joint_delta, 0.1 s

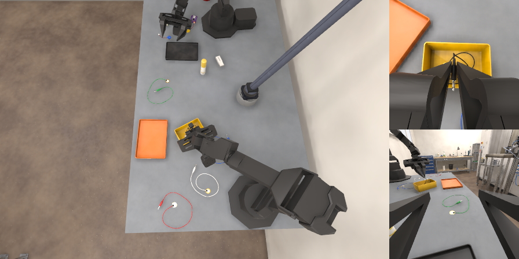R joints 4 3 150 110 76 23, 340 -262 144, 34 94 -6, 94 -34 4, 66. L joints 46 -5 133 32 23 131, 291 173 76, 21 -51 -83, -93 -37 -1, 6. Camera 316 414 847, -5 -31 -95, -99 11 2

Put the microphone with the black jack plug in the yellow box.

L506560457437510562496
